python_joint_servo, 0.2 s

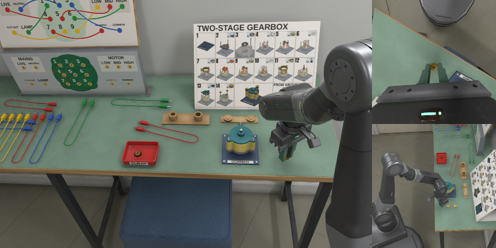R joints 0 28 102 0 49 -13, 461 -67 40, 0 0 -100, -22 98 0, 18. Torso joints 405. Base. Camera -88 352 861, 68 -15 -71, -29 -95 -8
arm.servo_j([0.008, 0.497, 1.786, 0.005, 0.857, -0.229])
arm.gripper.move(0.018)
torso.move(0.405)
base.move(0.000, 0.000, 0.000)

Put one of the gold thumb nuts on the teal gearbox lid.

arm.servo_j([0.005, 0.447, 1.754, 0.004, 0.942, -0.706])
arm.gripper.move(0.000)
